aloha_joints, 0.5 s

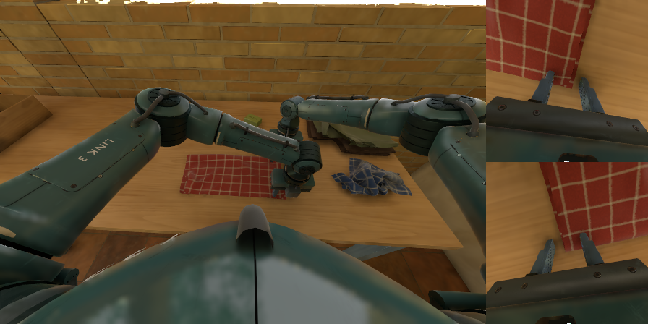R joints 87 20 -109 67 102 -73 -136, 532 -117 14, -12 5 -99, 1 100 5, 45. L joints 86 -9 -109 83 81 -75 96, 380 -115 15, 12 5 -99, 0 -100 -5, 44. Torso joints 370. Base. Head 3 50. Camera 106 4 493, 64 3 -76, 5 -100 0
[1.504, -0.165, -1.905, 1.450, 1.418, -1.301, 1.668, 0.40, 1.513, 0.349, -1.906, 1.165, 1.786, -1.275, -2.369, 0.41, 0.370, 0.000, 0.000, 0.000, 0.051, 0.871]

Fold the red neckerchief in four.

[1.503, -0.154, -1.907, 1.462, 1.412, -1.296, 1.670, 0.29, 1.505, 0.340, -1.902, 1.157, 1.786, -1.271, -2.368, 0.29, 0.370, 0.000, 0.000, 0.000, 0.051, 0.871]
